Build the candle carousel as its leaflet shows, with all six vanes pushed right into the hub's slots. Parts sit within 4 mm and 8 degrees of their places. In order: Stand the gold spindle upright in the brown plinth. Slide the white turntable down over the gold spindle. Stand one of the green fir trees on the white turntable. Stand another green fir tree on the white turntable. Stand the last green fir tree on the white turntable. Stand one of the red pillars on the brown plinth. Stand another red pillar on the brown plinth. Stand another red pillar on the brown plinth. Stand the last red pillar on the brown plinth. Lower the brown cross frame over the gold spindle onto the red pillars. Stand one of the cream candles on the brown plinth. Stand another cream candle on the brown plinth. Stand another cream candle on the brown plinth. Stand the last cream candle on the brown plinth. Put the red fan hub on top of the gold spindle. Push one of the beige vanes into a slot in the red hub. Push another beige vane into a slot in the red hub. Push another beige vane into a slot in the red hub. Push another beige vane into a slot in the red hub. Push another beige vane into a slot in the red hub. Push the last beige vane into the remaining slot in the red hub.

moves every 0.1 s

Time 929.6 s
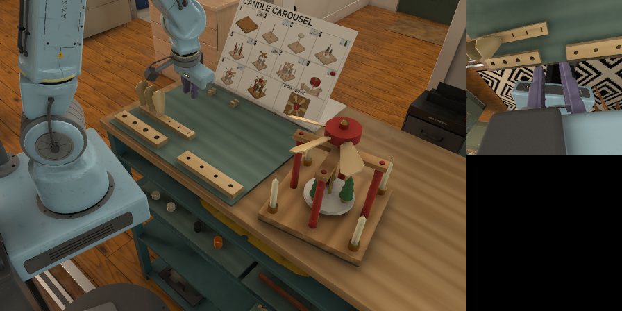C540 R472634471498599515573512433019e441521423

R470513535493500499500e504507529
R469514535494500499500e504509532
R468515535494500498500
R469515533494500498500
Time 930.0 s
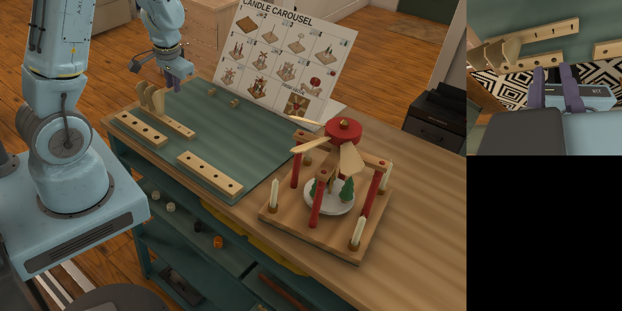C540 R460639485500600507574505432019e441524438

R469516530495500499500
R477515523496500499500
R484512514
R492508507499500500500
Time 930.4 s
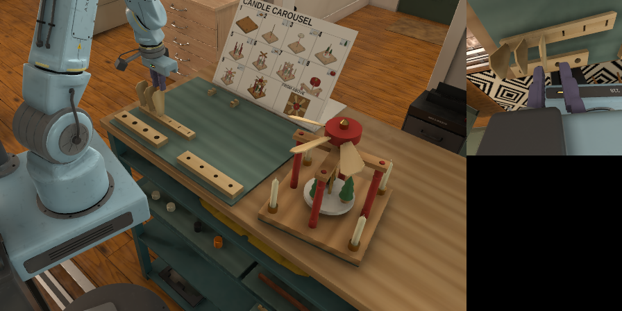C540 R448647497502600499574498433019e439529451

R498503502
hold
hold
hold
hold
